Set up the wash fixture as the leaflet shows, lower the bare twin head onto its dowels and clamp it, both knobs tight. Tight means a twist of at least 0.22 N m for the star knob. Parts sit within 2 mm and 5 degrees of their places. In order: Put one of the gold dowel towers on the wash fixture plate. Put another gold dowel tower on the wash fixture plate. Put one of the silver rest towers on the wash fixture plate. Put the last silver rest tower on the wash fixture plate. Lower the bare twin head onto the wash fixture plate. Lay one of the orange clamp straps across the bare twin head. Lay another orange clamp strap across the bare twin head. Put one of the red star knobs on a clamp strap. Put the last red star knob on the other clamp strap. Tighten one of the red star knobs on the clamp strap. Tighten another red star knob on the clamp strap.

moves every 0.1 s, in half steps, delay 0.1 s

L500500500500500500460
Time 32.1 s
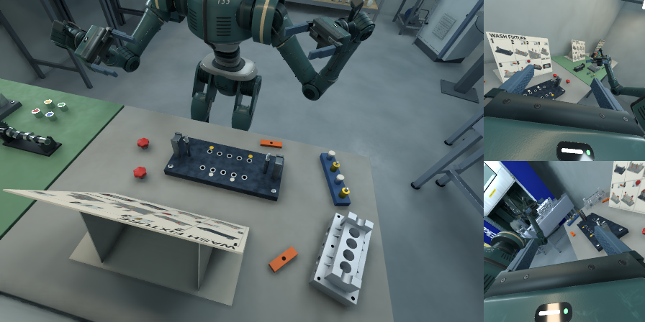C551 R416591414593508464465543417110e378634491 L537570405410506457457492590110e580636458

L506510492504496498460
L515524476508488496460
L524538460513480492460
L529548452517474490460
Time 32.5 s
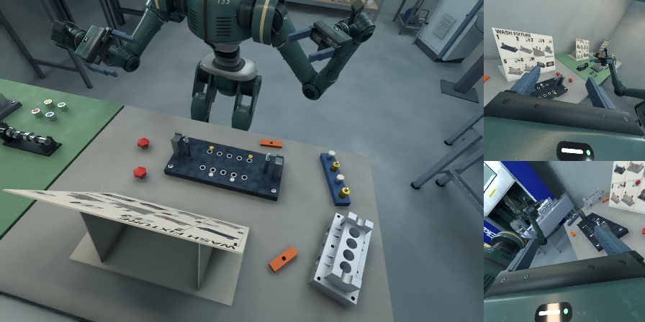C551 R416591414593507464465543417110e378634491 L539573402413509452452489587084e581636459

L533554447518470488462
L534558446520470490500
L536558447520470490500
L536556447520470490500
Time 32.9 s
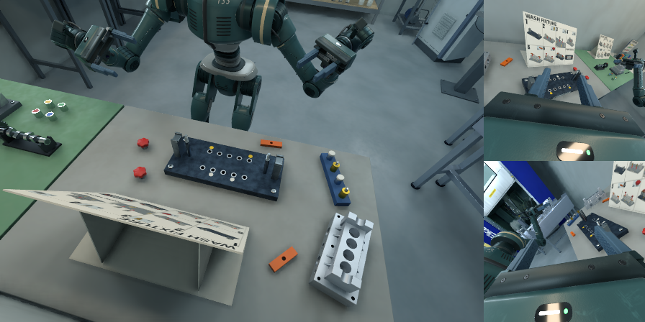C551 R416591414593507464465543417110e378634491 L545583393423521440436483575053e582636463

L536556447519470487500
L536556447519470487500
L536556450518470488500
L536556450520470490500
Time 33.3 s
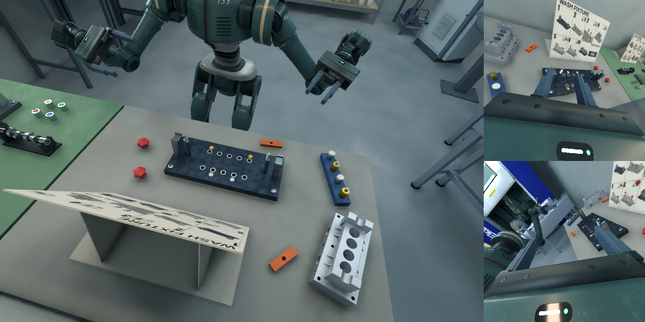C551 R416591414593507464465543417110e378634491 L554596380442538428419480555042e585635466

L536556450520470490500
L538556451520470490500
L538556451518470488500
L537556452519470487500
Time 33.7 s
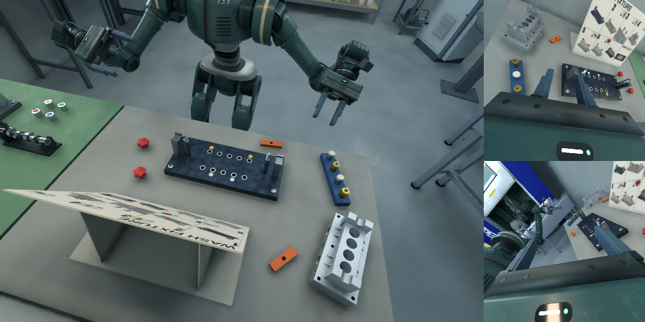C551 R416591414593507464465543417110e378634491 L561608370461553425408480533042e588632466

L537556452521470488500
L537554452520470490500
L537554452518470488500
L535556454518470488500
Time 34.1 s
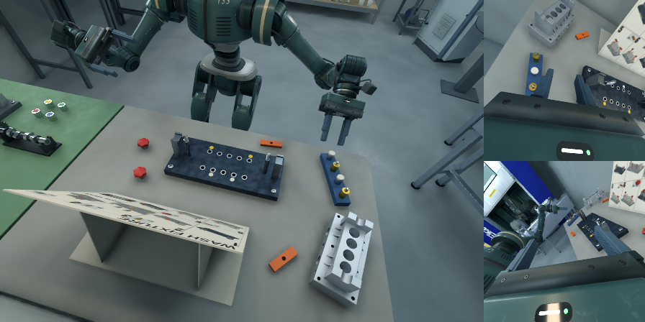C551 R416591414593508464465543417110e378634491 L569620360482566427402484510042e591626462

L535554454520470490500
L535554454520470490500
L533550457518472488500
L531546463515476489500
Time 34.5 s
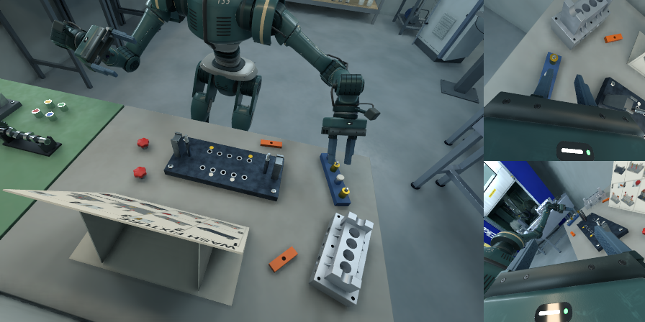C551 R416591414593508464465543417110e378634491 L577632350503577436401493487042e593618454

L525534471513480492500
L519526477511484495500
L510516485505490496500
hold
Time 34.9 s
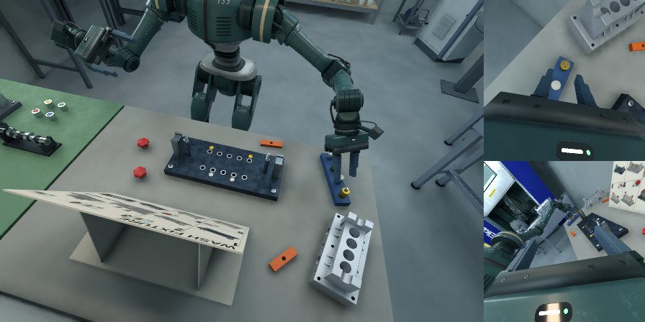C551 R416591414593508464465543417110e378634491 L582638344515582444404500473042e591613446

L498502499500500500500
hold
hold
L500510493
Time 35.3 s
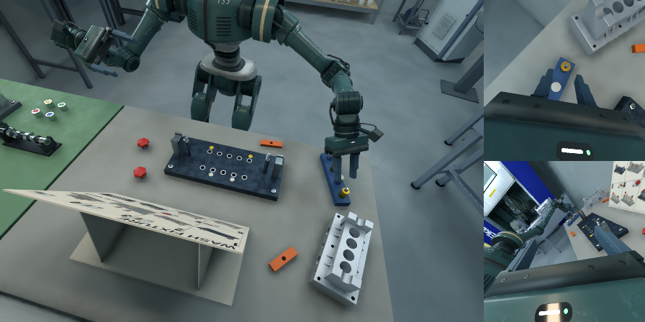C551 R416591414593507464465543417110e378634491 L582639344516582445404500473042e590613445

L500526483
L503540472502500501500
L505546469
L505542472
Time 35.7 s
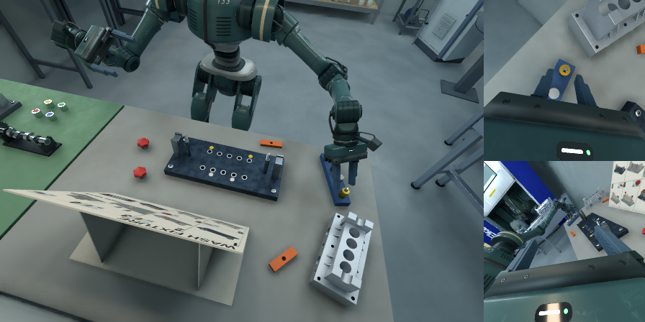C551 R416591414593508464465543417110e378634491 L582645340515582445404500473042e588615443

L506532477
L505518486
L502508494
hold
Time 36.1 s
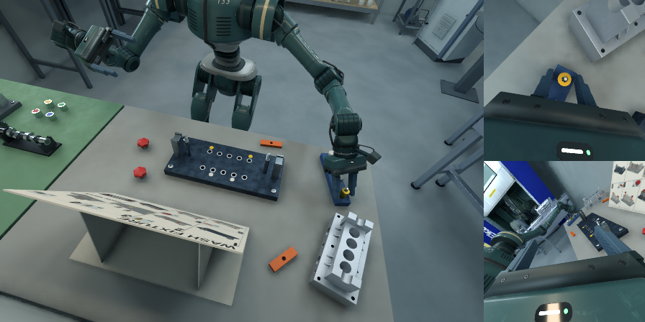C551 R416591414593508464465543417110e378634491 L583651336515582445404500473042e584618440

hold
L500500500500500500460
L500500500500500500460
L500500500500500500460
hold
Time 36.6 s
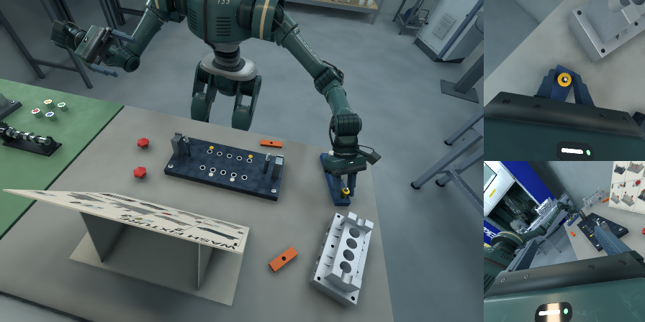C551 R416591414593507464465543417110e378634491 L583651336515582445404500473031e584618440

hold
hold
hold
hold
L499470502
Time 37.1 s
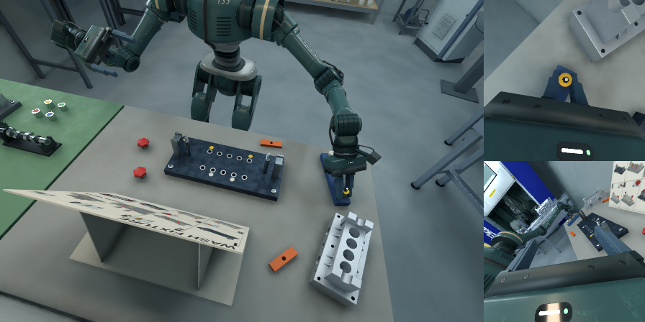C551 R416591414593507464465543417110e378634491 L583651336515582445404500473021e584618440

L493442507501502498500
L466436527500508500500e517486510
L437454551500516500500e525494527
L419476565500520500500e526502539
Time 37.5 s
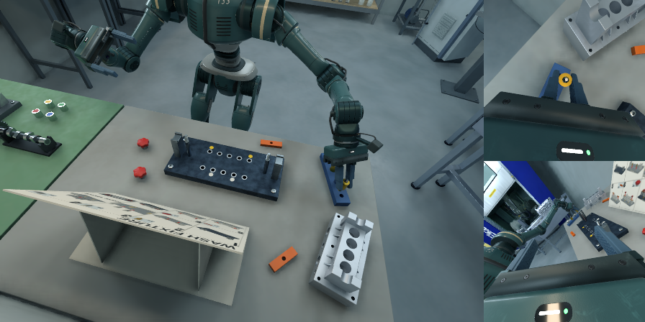C551 R416591414593507464465543417110e378634491 L579641340513582445403500476021e586615440

L411486569500522500500
L409496572500522500500
L409496572502522501500
L409496572502522501500
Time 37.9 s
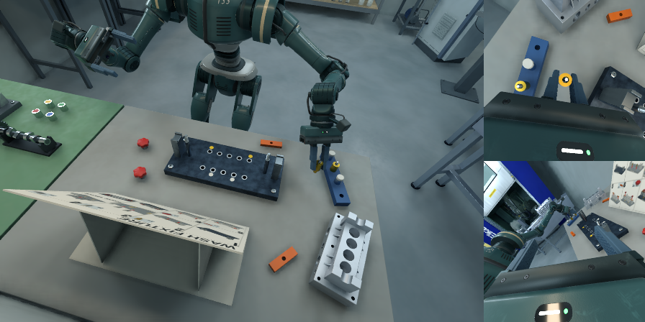C551 R416591414593507465465543417110e378634491 L560638354505582443400501492021e590616448

L407496571502522501500
L405496567500522500500
L401498562500522500500
L394498545499522502500e471522475
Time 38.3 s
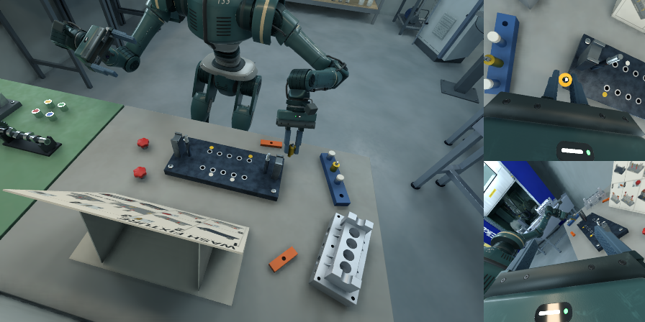C551 R416591414593507465465543417110e378634491 L541637368497582443400501507021e592617451

L389498528502522501500e454532457
L383498515502522501500
L383498509500522500500
L383500509499522502500
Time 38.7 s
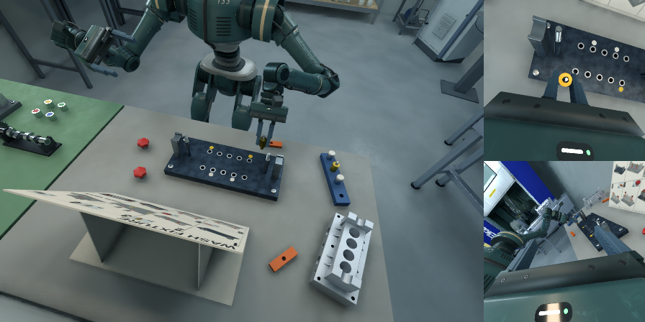C551 R416591414593508464465543417110e378634491 L518637373488582445403501522021e583622443

L385498509499522502500
L385498509499522502500
L385498509500522500500
L395502509500520500500
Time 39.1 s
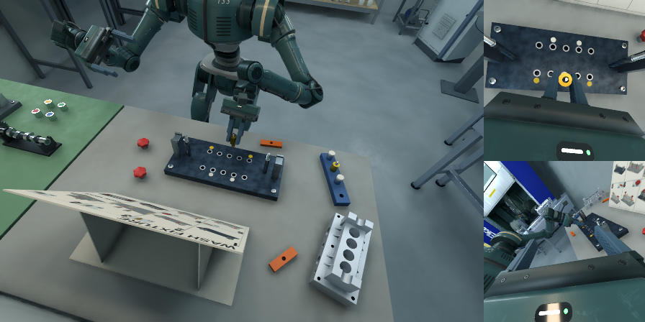C551 R416591414593508464465543417110e378634491 L494637375479582447407501538021e567628433

L411508507499516502500
L442520505499512502500
L470530503
L492522501
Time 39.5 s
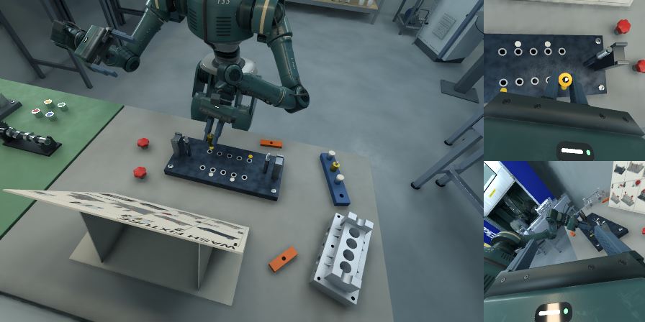C551 R416591414593507464465543417110e378634491 L478640376474582449412501547021e554631427

L497510500
hold
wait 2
L500500500502502501500
L498504499
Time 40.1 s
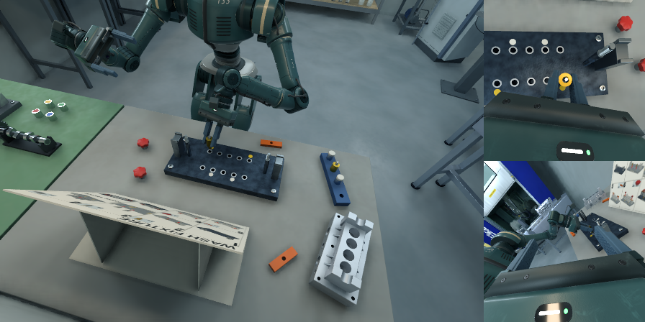C551 R416591414593507464465543417110e378634491 L477642376474582449412501547021e553632428

L500508497
L497510498501500498500
L498510499
L498510499
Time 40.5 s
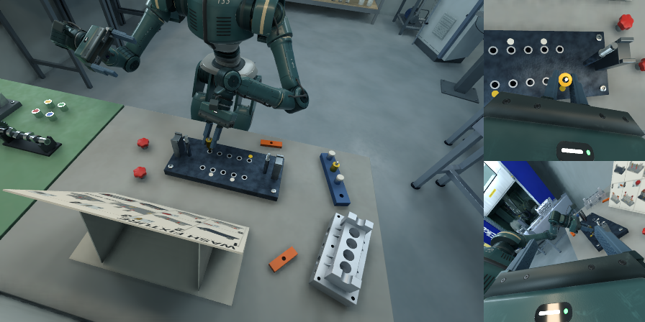C551 R416591414593507464465543417110e378634491 L477644375473582450412500548021e553632428

L501512498
L500512500e499510509
L500510500
L499510502
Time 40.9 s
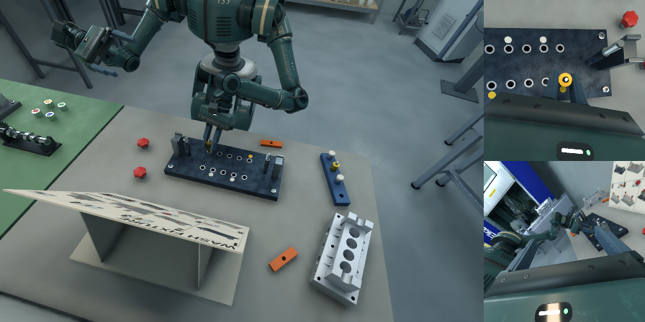C551 R416591414593508464465543417110e378634491 L476646375473583450412500548021e553633429

L500510500
L500510500
L500510500
L500512500
